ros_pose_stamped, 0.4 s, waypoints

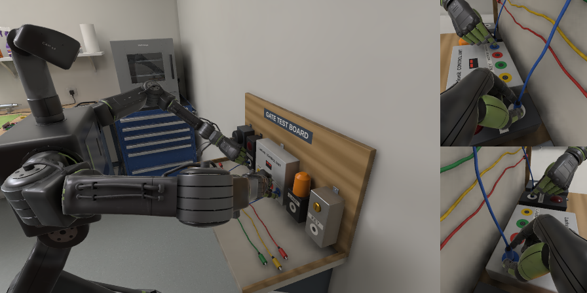R 633 -78 70, 78 3 -63, -5 100 0, 10, tips 15 29 124, 15 65 126, 7 44 74, -10 40 65, -21 39 59. L 637 165 71, 77 -1 -64, 1 100 0, 0, tips 16 -37 125, 15 -60 125, 7 -45 63, -10 -43 56, -22 -41 51. Base. Camera 250 -684 585, 28 86 -42, 94 -32 -4
right_pose: {position: {x: 0.6329, y: -0.0782, z: 0.0702}, orientation: {x: -0.021, y: 0.901, z: 0.008, w: 0.433}}
right_gripper: {position: 0.0100}
right_thumb: {thumb_x: 0.0150, thumb_y: 0.0292, thumb_z: 0.1241}
right_index: {index_x: 0.0153, index_y: 0.0648, index_z: 0.1256}
right_middle: {middle_x: 0.0067, middle_y: 0.0437, middle_z: 0.0735}
right_ring: {ring_x: -0.0098, ring_y: 0.0399, ring_z: 0.0654}
right_little: {little_x: -0.0213, little_y: 0.0389, little_z: 0.0591}
left_pose: {position: {x: 0.6372, y: 0.1652, z: 0.0706}, orientation: {x: 0.007, y: 0.906, z: -0.001, w: 0.424}}
left_gripper: {position: 0.0000}
left_thumb: {thumb_x: 0.0156, thumb_y: -0.0374, thumb_z: 0.1246}
left_index: {index_x: 0.0155, index_y: -0.0599, index_z: 0.1250}
left_middle: {middle_x: 0.0067, middle_y: -0.0448, middle_z: 0.0628}
left_ring: {ring_x: -0.0101, ring_y: -0.0427, ring_z: 0.0558}
left_little: {little_x: -0.0217, little_y: -0.0414, little_z: 0.0511}
base: {forward: 0.0000, left: 0.0000, turn_left: 0.000}

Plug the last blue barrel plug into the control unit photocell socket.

right_pose: {position: {x: 0.6325, y: -0.0766, z: 0.0676}, orientation: {x: 0.002, y: 0.902, z: -0.004, w: 0.432}}
right_gripper: {position: 0.0024}
right_thumb: {thumb_x: 0.0150, thumb_y: 0.0332, thumb_z: 0.1241}
right_index: {index_x: 0.0163, index_y: 0.0577, index_z: 0.1256}
right_middle: {middle_x: 0.0066, middle_y: 0.0438, middle_z: 0.0737}
right_ring: {ring_x: -0.0099, ring_y: 0.0402, ring_z: 0.0659}
right_little: {little_x: -0.0216, little_y: 0.0387, little_z: 0.0585}
left_pose: {position: {x: 0.6383, y: 0.1659, z: 0.0709}, orientation: {x: 0.005, y: 0.906, z: 0.000, w: 0.424}}
left_gripper: {position: 0.0067}
left_thumb: {thumb_x: 0.0163, thumb_y: -0.0322, thumb_z: 0.1250}
left_index: {index_x: 0.0154, index_y: -0.0650, index_z: 0.1254}
left_middle: {middle_x: 0.0067, middle_y: -0.0449, middle_z: 0.0629}
left_ring: {ring_x: -0.0105, ring_y: -0.0422, ring_z: 0.0562}
left_little: {little_x: -0.0213, little_y: -0.0414, little_z: 0.0511}
